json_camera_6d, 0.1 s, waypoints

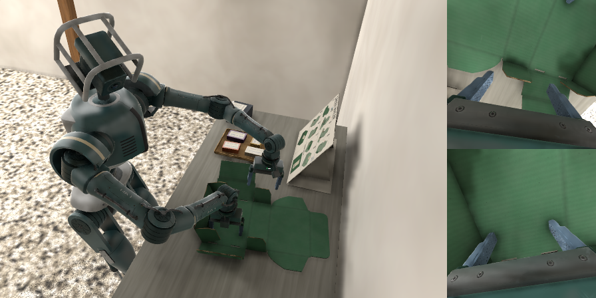R 11 310 1421, 0 72 69, 98 13 -13, 100. L 159 141 1494, -14 77 62, -99 -15 -3, 103. Base. Camera 1136, 2 -79 -62
{"right": {"position": [0.011, 0.310, 1.421], "rotation": [0.183, -0.678, 0.712, 0.983, 0.128, -0.131], "gripper": 0.100}, "left": {"position": [0.159, 0.141, 1.494], "rotation": [-0.066, 0.615, -0.786, -0.988, -0.149, -0.034], "gripper": 0.103}, "base": [0.000, 0.000, 0.000]}

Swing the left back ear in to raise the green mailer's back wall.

{"right": {"position": [0.010, 0.319, 1.427], "rotation": [0.185, -0.681, 0.708, 0.983, 0.127, -0.135], "gripper": 0.100}, "left": {"position": [0.159, 0.171, 1.517], "rotation": [-0.136, 0.608, -0.782, -0.981, -0.194, 0.020], "gripper": 0.110}, "base": [-0.001, 0.001, 0.001]}
